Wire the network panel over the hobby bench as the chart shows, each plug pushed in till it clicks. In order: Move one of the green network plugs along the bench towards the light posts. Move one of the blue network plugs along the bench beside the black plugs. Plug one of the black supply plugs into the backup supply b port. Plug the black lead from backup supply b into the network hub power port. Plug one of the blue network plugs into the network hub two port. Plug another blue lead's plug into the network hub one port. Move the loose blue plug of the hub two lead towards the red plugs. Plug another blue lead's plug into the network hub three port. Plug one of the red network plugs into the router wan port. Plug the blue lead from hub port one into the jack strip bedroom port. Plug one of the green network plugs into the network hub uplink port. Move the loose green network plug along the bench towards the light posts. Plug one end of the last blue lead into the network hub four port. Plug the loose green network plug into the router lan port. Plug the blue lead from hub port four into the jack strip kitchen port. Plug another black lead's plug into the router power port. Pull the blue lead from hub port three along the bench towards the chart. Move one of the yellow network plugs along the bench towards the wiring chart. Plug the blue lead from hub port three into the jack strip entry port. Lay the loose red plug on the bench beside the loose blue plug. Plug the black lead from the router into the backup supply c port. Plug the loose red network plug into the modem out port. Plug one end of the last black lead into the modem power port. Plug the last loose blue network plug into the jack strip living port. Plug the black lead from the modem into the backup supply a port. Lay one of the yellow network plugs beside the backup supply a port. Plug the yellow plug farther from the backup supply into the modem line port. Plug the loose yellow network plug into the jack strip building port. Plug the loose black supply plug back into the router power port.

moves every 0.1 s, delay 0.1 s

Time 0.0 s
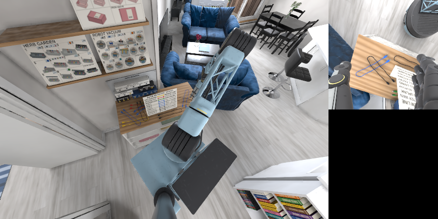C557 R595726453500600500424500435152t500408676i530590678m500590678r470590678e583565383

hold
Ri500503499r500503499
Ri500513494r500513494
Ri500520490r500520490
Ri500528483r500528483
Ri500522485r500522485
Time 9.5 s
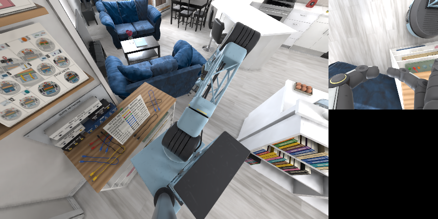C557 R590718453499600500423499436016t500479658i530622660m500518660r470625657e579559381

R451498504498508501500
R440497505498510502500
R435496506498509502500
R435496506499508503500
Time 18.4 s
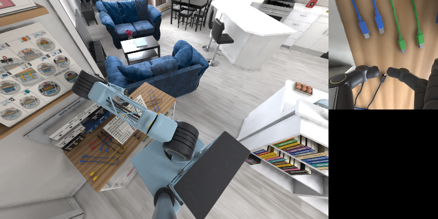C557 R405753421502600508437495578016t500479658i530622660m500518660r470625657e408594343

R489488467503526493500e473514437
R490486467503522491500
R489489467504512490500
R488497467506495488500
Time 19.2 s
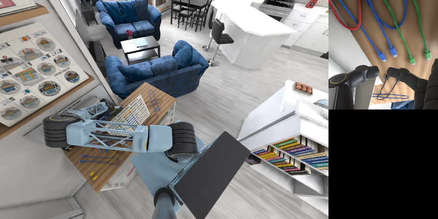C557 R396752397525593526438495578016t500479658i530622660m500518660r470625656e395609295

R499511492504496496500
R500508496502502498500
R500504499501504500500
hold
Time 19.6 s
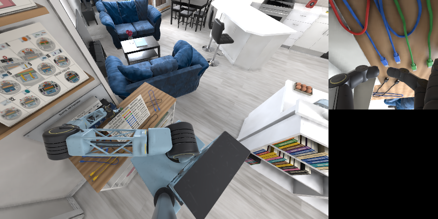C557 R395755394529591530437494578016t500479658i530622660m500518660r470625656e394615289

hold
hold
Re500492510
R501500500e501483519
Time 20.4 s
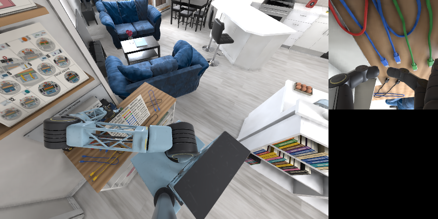C557 R396756394529591530437494578016t500479658i530622660m500518660r470625656e395606300

Re504485521
Re504487519
Re505486520
Re505488520
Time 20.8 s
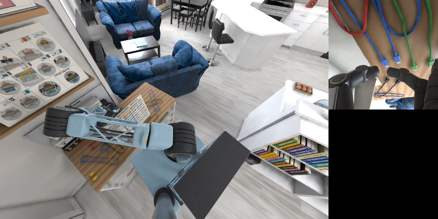C557 R395756394529591530437494578016t500479658i530622660m500518660r470625656e397599308

Re505490520
Re506489520
Re506490520
Re506491519
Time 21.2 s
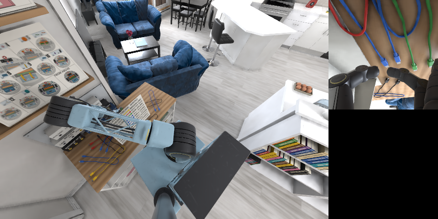C557 R395755394529591530437494578016t500479658i530622660m500518660r470625656e400595316

Re506492519
Re507491520
Re507492520
Re507493519
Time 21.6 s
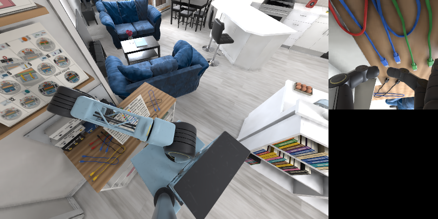C557 R395756394529591530437494578016t500479658i530622660m500518660r470625656e402591324

Re508493519
Re508494520
Re509494521
Re509495521
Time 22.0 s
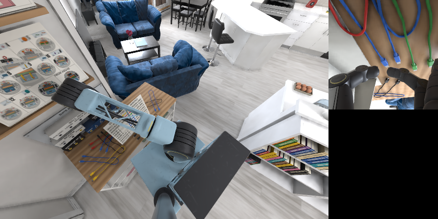C557 R395756394529591530437494578016t500479658i530622660m500518660r470625656e406588333

Re509497521
Re510496522
Re511496522
hold
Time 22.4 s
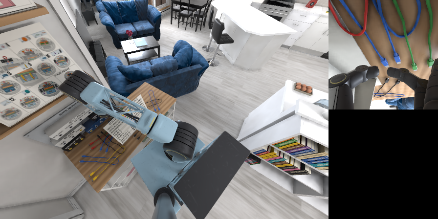C557 R395755394529591530437494578016t500479658i530622660m500518660r470625656e410587342

hold
hold
hold
hold
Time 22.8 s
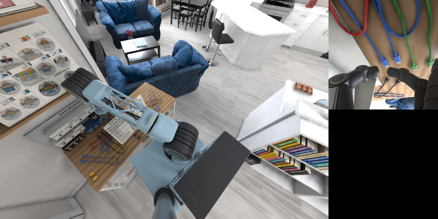C557 R395755394529591530437494578016t500479658i530622660m500518660r470625656e410586342

R499497502500503500500
R500496504499507500500
R508500510498510501500
R517506516497514503500
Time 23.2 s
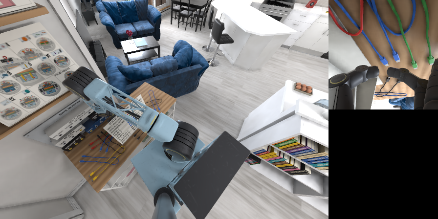C557 R396755396531592526445495583016t500479658i530622660m500518660r470625656e413586347

R526510523496518505500
R531510528495521507500
R529503528495526509500
R523493525496532509500
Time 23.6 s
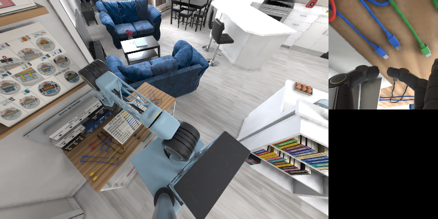C557 R408758406528596511474496597016t500479658i530622660m500518660r470625657e424587365

R514483517497536508500e537485536
R506478511499537506500e530482524
R498476507500537504500e518484511
R492477504501537502500e509486502
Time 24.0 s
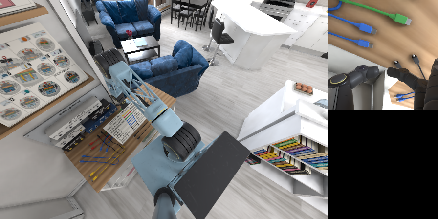C557 R411750412520598496529498596016t500479658i530622660m500518660r470625656e436580375

R486480505501537501500
R483482508500537500500
R483488513499537499500
R484494517499537498500
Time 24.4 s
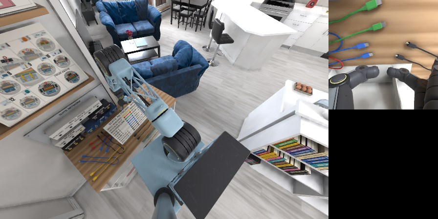C557 R404742415515598487576497564016t500479658i530622660m500518660r470625656e436579375

R487500523498537498500
R488503528496536499500
R490508529495536500500
R489512526494535501500
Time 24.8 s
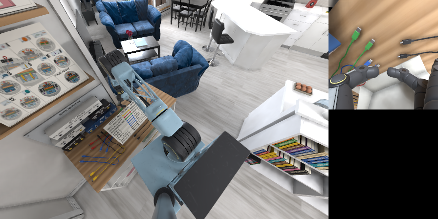C557 R399743426507597476599497514016t500479658i530622660m500518660r470625656e437589381

R482517509492530502500
R476521492492523504500
R478519486494518504500
R485513489496516503500
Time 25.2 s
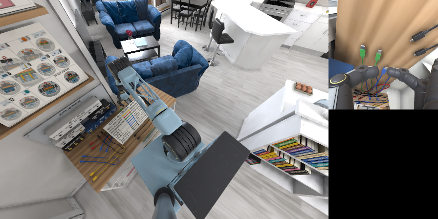C557 R390751426492593465597499476016t500479658i530622660m500518660r470625656e440600386

R493507495499512502500
R498505499500508501500e507499505
Re506499504
hold
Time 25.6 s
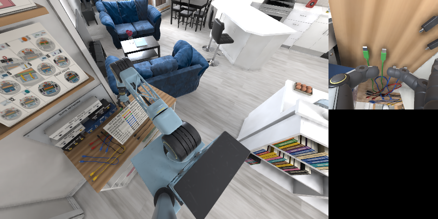C557 R387753425486593465593500463016t500479658i530622660m500518660r470625656e441601388

hold
hold
R500504499502501499500t500499500m500501500
R499509498504503498500m500502500
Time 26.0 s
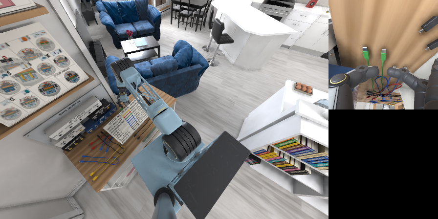C557 R387754424486593466593500463016t500479658i530622660m500518660r470625656e441601387

R499514496506504498500
R500518496507504497500m500501500
R500518497506503498500
R499517498504502499500
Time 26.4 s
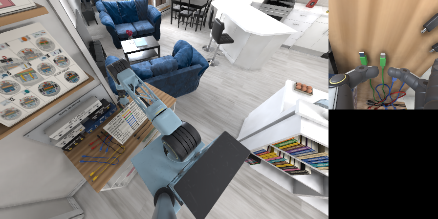C557 R387761423488596475591500458018t500478658i530622660m500520660r470625656e437602384

R500512500
R500507500
hold
R500501500
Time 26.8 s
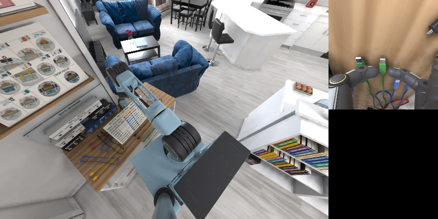C557 R387765423488597477590501457018t500478658i530622660m500520660r470625656e436605384

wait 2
Rt500502500i500503497m500498500
R501501500t500505500m500495500
R501500500t500505500m500495500
Rt500504500m500495500
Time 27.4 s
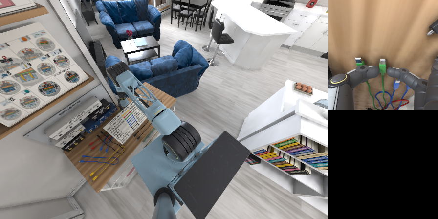C557 R387765423488597477590501457011t500482658i530621660m500516660r470625656e436605384

Rt500504500m500495500
R500501500m500495500
R500500500t500500499m500497498r500499501
R500499500t500503497i500501499m500493495r500494505
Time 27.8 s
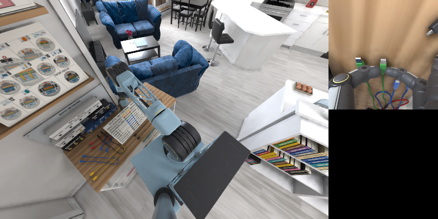C557 R387765423488597477590501457007t500483659i530621660m500514661r470625656e436605384

Rt500505495i500497503m500489493r500493506
Rt500507495i500493505r500493506
Rt500508496i500492506m500489495r500492506
Rt500508496i500492506r500492506
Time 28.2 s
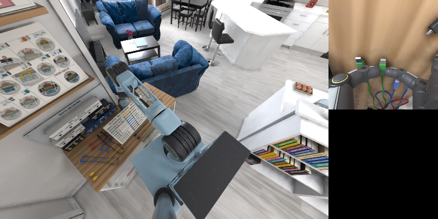C557 R387764423488597477590501457007t500482658i530617664m500513660r470617664e436604384

R500499500500500500500i500492506r500492506
R501495502m500489494r500492505
R502491506500500500500i500493505r500492505
R507489518499499498500i500495503r500492505
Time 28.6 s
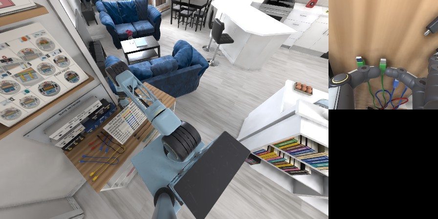C557 R388762424489597477590500457007t500483658i530610669m500513660r470607670e436603384

R512490531497499497500i500497502r500492504
R515494538497499497500i500497502
R517498539497499496500i500496502
R517499539498500496500i500498501r500496502
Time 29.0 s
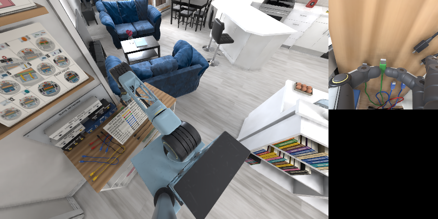C557 R394759439495596473591493459007t500483658i530605672m500513660r470598675e439611388

R518500539498500496500
R518501539498500496500i500497501r500496501
R519502538499501496500
R517506532500501496500
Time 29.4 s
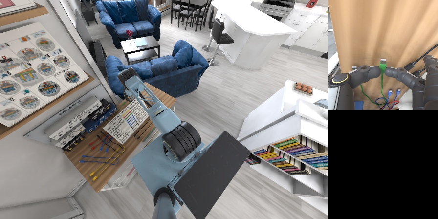C557 R402760456501595470590486459007t500483658i530601673m500513660r470594676e445626393

R515509526500501497500i500495502
R509511516
R505510508500500499500i500495502
R501506502
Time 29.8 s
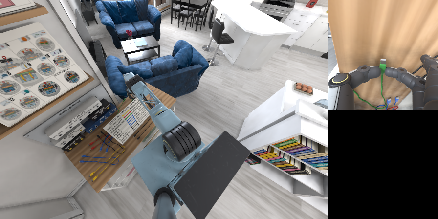C557 R407763464504595469589483458007t500483658i530597675m500513660r470594676e450641396

hold
hold
hold
Rt500506497m500491496
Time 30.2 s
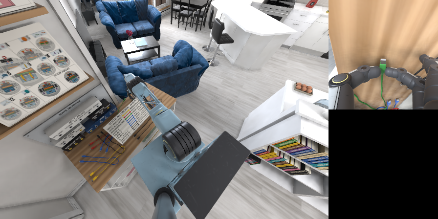C557 R407764464504595469589483458007t500483658i530595676m500513660r470594676e451642396

Rt500502499m500497499
Rt500499500m500501500
hold
Rt500498500
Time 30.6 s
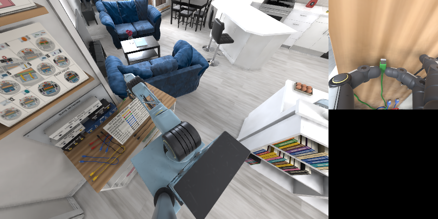C557 R407764464504595469589483458008t500482658i530595676m500514661r470594676e451641396

Ri500502499m500502500r500502499
Rt500496500i500514492m500505500r500516492
Rt500497500i500517491r500519490
Ri500516490r500522487
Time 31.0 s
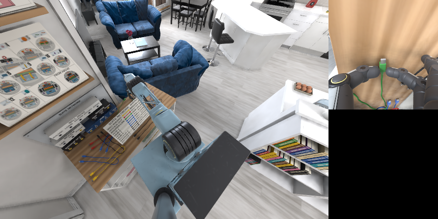C557 R407764464504595469589483458015t500479658i530606670m500518660r470607670e451641396

Ri500514491r500516489
R500498499i500512491r500511492
R498491496500501500500i500510493r500506495
R496483493500504500500
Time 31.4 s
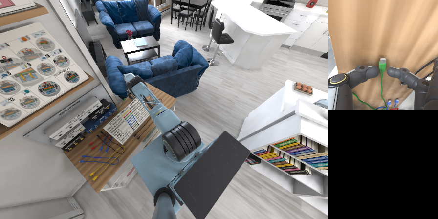C557 R406763463503595469589483457017t500479658i530622659m500519661r470623658e450638395

R488483488501516499500
R481488482502527498500r500501499
R478493471502526499500i500501499
R478494461502520500500
